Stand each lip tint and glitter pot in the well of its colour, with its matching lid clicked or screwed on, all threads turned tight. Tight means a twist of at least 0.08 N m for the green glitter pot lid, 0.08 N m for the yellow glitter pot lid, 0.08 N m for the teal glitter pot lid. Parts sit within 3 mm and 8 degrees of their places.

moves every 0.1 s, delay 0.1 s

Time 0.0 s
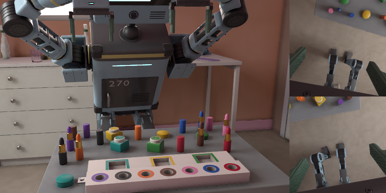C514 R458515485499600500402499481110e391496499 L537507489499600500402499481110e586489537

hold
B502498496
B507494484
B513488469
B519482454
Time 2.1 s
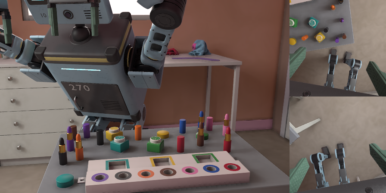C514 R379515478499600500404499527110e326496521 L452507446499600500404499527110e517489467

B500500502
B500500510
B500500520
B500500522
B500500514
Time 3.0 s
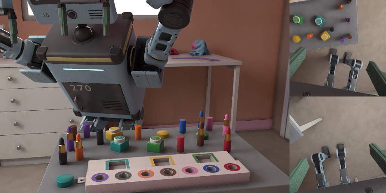C514 R384515475499600500403499522110e329496515 L459507447499600500402499522110e523489470

L500509499500500500460
L498519498500500500460
L495532495500500500460
L492541493500500500460
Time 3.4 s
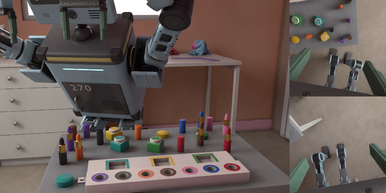C514 R384515475499600500403499522110e329496515 L458513446499600500402499522081e525493468

L489546490500500500460e501518490
L487546488500500500472e498518490
L487546488e496519489
L486546488e494520489
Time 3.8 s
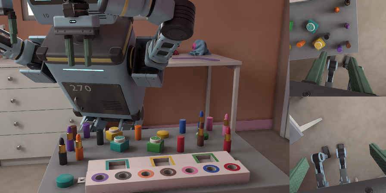C514 R384515475499600500403499522110e329496515 L454532441500600500402500522032e524501463

L487546488e493519490
L488547489
L490546491
L492545493
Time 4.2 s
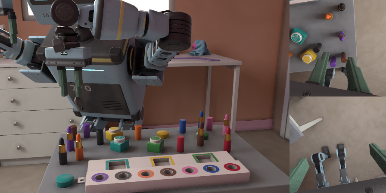C514 R384515475499600500403499522110e329496515 L448553436500600500402500522032e521510459

L495536495
L498524498
L500512500
hold
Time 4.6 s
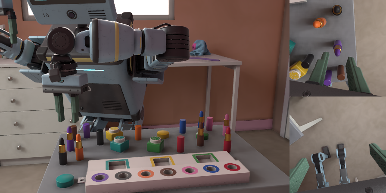C514 R384515474499600500403499522110e329496515 L446566435500600500402500522032e520516457

L500500500
hold
hold
L500507500
L500516499
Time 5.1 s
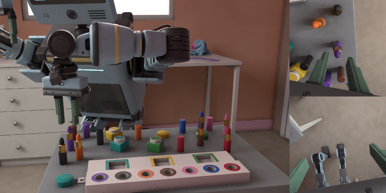C514 R384515475499600500403499522110e329496515 L446568435500600500402500522032e521517457

L500525499e500508498
L500529499
L500524500
L501517500
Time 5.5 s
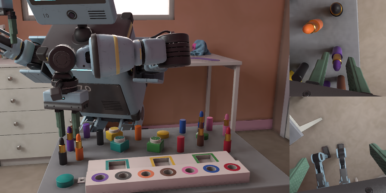C514 R384515475499600500403499522110e329496515 L446578434500600500402500522032e521520456

L500508500
hold
L500500500
L500500500500500500468
hold
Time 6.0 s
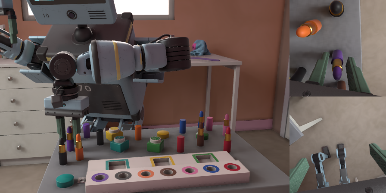C514 R384515475499600500403499522110e329496515 L447581434500600500402500522032e521522456

hold
hold
hold
hold
L500490500
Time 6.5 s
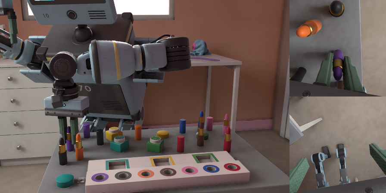C514 R384515475499600500403499522110e329496515 L446581434500600500402500522018e521522456

L501478499
L503465495500497500500
L506459490500493500500
L512461478500486500500
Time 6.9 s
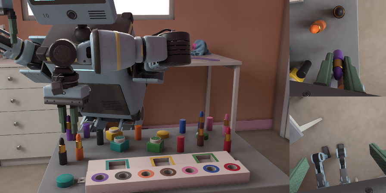C514 R384515475499600500403499522110e329496515 L448568432500600500401500517018e521517457

L519470467500480500500e501485504
L524481459500475500500
L526491456500473500500
L526500455500472500500
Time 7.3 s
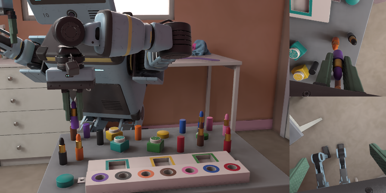C514 R384515475499600500403499522110e329496515 L457558416499600500402499483018e522513458

L526505454499472500500
L526510455499473500500
L525515456499473500500
L522520459499475499500
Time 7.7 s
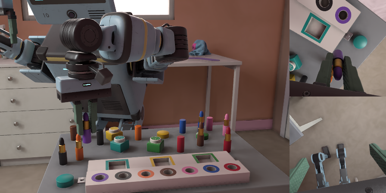C514 R384515475499600500403499522110e329496515 L467561399499600500414499449018e519516457

L520524464500478499500
L514524475499485500500
L506520487499493500500
L502512495
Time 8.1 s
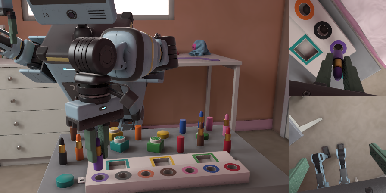C514 R384515474499600500403499522110e329496515 L475572386499600500432499427018e511523455

hold
hold
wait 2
L500502501
L500504502500499500500
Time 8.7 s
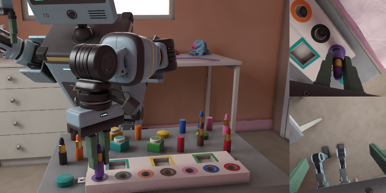C514 R384515475499600500403499522110e329496515 L475573386499600500432500427018e511524454

L500505501
L500506500
L500508500
L500510500
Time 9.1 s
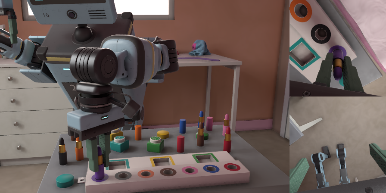C514 R384515475499600500403499522110e329496515 L475575386499600500433500426018e511524454

L500511500
L500510500
L500506500
hold
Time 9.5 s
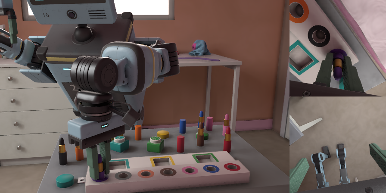C514 R384515475499600500403499522110e329496515 L475579386499600500433500426018e512527454

hold
L500500500500500500514
L500499500
L499493501
